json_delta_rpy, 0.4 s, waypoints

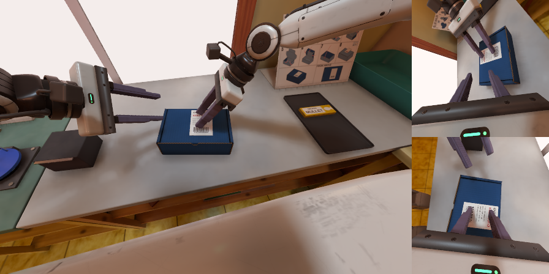R 459 -75 96, 13 52 -85, 97 -23 0, 50. L 459 50 168, 42 -68 -60, -78 7 -62, 50. Base. Head -14 54. Camera 142 -17 429, 57 -14 -81, -23 -97 0

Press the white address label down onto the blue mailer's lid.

{"right": {"position": {"x": -21.7, "y": -62.6, "z": 57.5}, "rotation": {"roll": -1.8, "pitch": -1.6, "yaw": -0.1}}, "left": {"position": {"x": -0.4, "y": -0.1, "z": 0.6}}, "head": {"pan": -0.1, "tilt": 0.0}}
